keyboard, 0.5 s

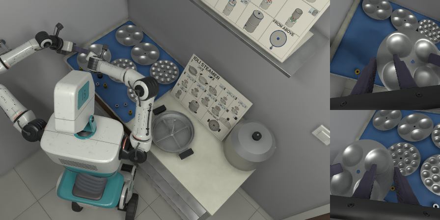R -239 1306 969, 3 77 63, 84 33 -44, 39. L -370 1307 1035, 49 78 40, 85 -32 -41, 39. Base. Camera 2394, 5 88 46, 100 -6 0

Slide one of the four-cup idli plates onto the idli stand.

R> x1 L> x1 B 0 0 -1.0
